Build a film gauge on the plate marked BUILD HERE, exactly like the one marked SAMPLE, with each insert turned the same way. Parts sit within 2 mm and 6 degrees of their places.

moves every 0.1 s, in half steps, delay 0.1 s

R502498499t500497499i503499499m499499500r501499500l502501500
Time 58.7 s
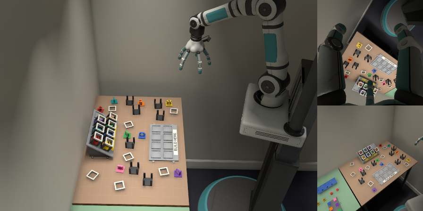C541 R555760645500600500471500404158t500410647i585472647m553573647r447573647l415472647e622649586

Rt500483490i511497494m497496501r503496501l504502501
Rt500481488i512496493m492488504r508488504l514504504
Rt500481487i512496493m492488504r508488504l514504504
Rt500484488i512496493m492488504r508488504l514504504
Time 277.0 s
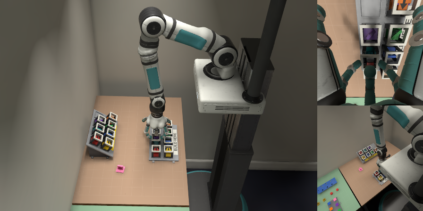C541 R505823563500600500559500419096t500381627i611464629m517524648r512483593l471490648e498658562

hold
R504504503
R504510503500498500500
R504514503
R504514503
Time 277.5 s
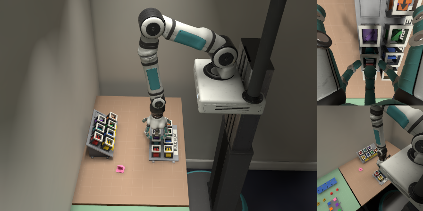C541 R506824563500600500559500419096t500381627i611464629m517524648r512483593l471490648e497660562

R504510503
R501506502
R501504502
hold
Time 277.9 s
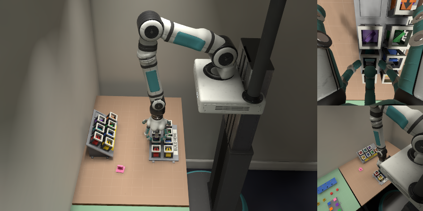C541 R506827563500600500560500420096t500381627i611464629m517524648r512483593l471490648e496663562

hold
Rm502502500l493498500
Rm503504500
Rm504505500l494498499
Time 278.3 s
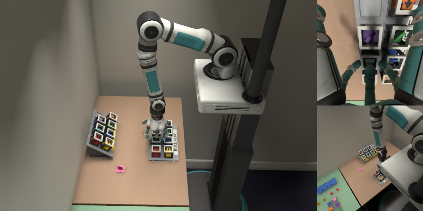C541 R506827563500600500560500420097t500381627i611464629m517525648r512483593l469490648e496663562

Rm504505500l494498499
Rm503505501l498499500
Rm502504502l500500501
Rm500502502
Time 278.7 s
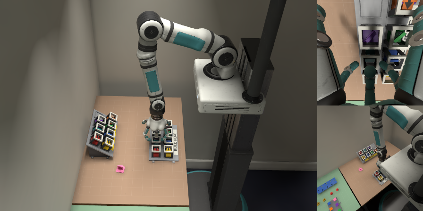C541 R505827563500600500560500420099t500381627i611464629m519527647r512483593l463488648e496663562

Rm498499502
Rm498498501l501500500
Rm498498501
Rm500499500l501500500
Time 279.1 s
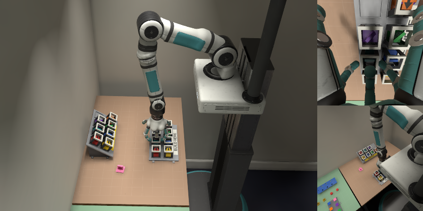C541 R506827563500600500560500420097t500381627i611464629m517525648r512483593l464488648e496663562

hold
R501498502m502501498
R501494502m504503499
R503484501m503503499
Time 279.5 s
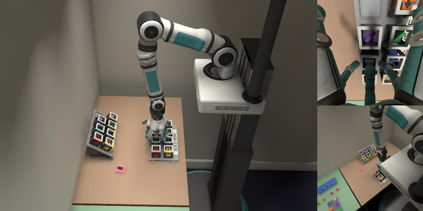C541 R506827563500600500560500420097t500381627i611464629m517525648r512483593l465488648e496663562

R503464501m501501500
R504448503l499500500
R502464504l499500499
R501488502l498500499
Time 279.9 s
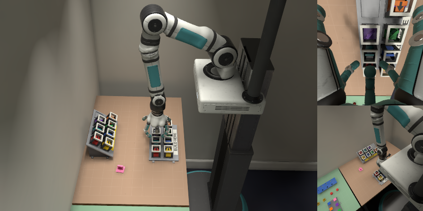C541 R506819563500600500560500420099t500381627i611464629m519527647r512483593l465488648e499656562

Rm500500499
Rl499500499
R504494503t500512508i474508514m513518501r494508520l477492500
R504468503t500540518i461513517m524532500r471541550l467489499
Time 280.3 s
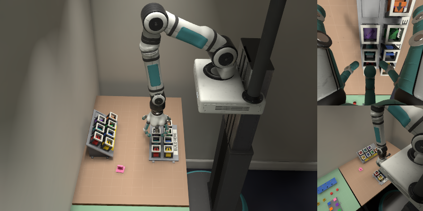C541 R506818563500600500560500420099t500382628i611464630m519527647r512483593l463488647e500654562

R502440508t500540517i466511514m524533499r444577551l467489499
R497422537t500526510i483505506m518525498r447573535l476492499
R495418571t500503503i499500502m511516499r462552510l484495499
R494428591t500494501i507498501m508512500r479528498l487496500
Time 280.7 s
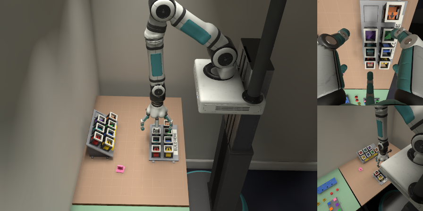C541 R505805568500600500560500420129t500420646i576475646m544561647r463551649l428476647e507643567

R494444591t500490500i509497500m507510499r488516497l489496499
R494460573t500494500r493510498
R495472551l497499500
R498486525t500499500m501501500
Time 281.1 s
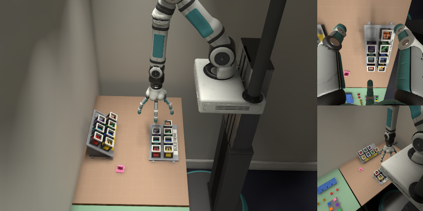C541 R503794586500600500560500420158t500410647i585472646m552572646r448572647l415472646e519631582

hold
hold
hold
hold
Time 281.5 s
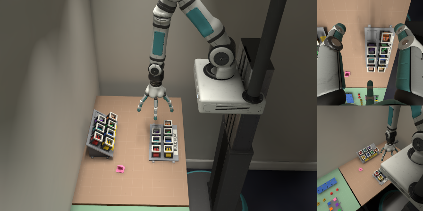C541 R503793588500600500560500420158t500410646i585472646m553573646r447573646l415472647e521630585

hold
hold
hold
hold
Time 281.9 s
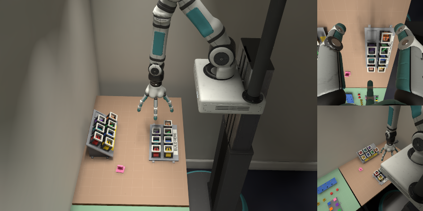C541 R503793588500600500560500420158t500410646i585472646m553573646r447573646l415472647e520630585

hold
hold
hold
hold
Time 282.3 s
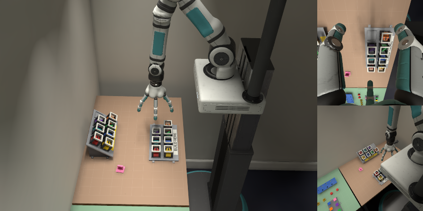C541 R503793588500600500560500420158t500410646i585472646m553573646r447573646l415472647e520630585

done
